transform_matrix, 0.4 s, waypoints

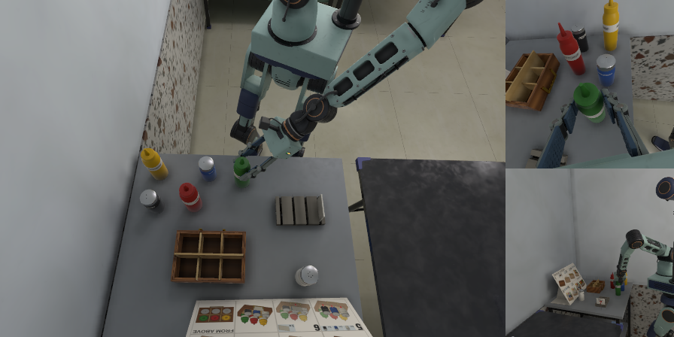R 441 37 113, 49 -50 -71, -71 -71 1, 49. Base. Camera 759 194 872, -39 -16 -91, -43 90 3
matrix: 0.507 -0.706 0.495 0.441 -0.497 -0.708 -0.501 0.037 0.704 0.009 -0.710 0.113; gripper: 0.049
base: 0.000 0.000 0.000

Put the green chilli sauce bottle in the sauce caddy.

matrix: 0.508 -0.705 0.494 0.469 -0.496 -0.709 -0.501 0.036 0.704 0.009 -0.710 0.147; gripper: 0.041
